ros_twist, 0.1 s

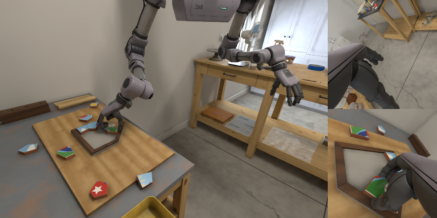R 214 -492 43, 0 0 -100, -19 -98 0, 49, tips 15 15 124, 23 78 125, 5 79 125, -12 43 55, -28 40 51. L 306 321 161, -2 19 -98, -100 -2 1, 96, tips 15 12 123, 26 -105 124, 5 -106 125, -16 -106 122, -40 -102 103. Base. Camera 909 -443 485, -86 24 -46, 25 97 3

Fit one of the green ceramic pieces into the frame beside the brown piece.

right_twist: {linear: {x: 0.000, y: 0.000, z: 0.000}, angular: {x: 0.00, y: 0.00, z: 0.00}}
right_gripper: {position: 0.035}
right_thumb: {thumb_x: 0.000, thumb_y: -0.070, thumb_z: 0.000}
right_index: {index_x: 0.000, index_y: 0.020, index_z: 0.000}
right_middle: {middle_x: 0.000, middle_y: 0.020, middle_z: 0.000}
right_ring: {ring_x: 0.000, ring_y: 0.000, ring_z: 0.000}
right_little: {little_x: 0.000, little_y: 0.000, little_z: 0.000}
left_twist: {linear: {x: 0.000, y: 0.000, z: 0.000}, angular: {x: 0.00, y: 0.00, z: 0.00}}
left_gripper: {position: 0.096}
left_thumb: {thumb_x: 0.000, thumb_y: 0.000, thumb_z: 0.000}
left_index: {index_x: 0.000, index_y: 0.000, index_z: 0.000}
left_middle: {middle_x: 0.000, middle_y: 0.000, middle_z: 0.000}
left_ring: {ring_x: 0.000, ring_y: 0.000, ring_z: 0.000}
left_little: {little_x: 0.000, little_y: 0.000, little_z: 0.000}
cmd_vel: {linear: {x: 0.000, y: 0.000}, angular: {z: 0.00}}
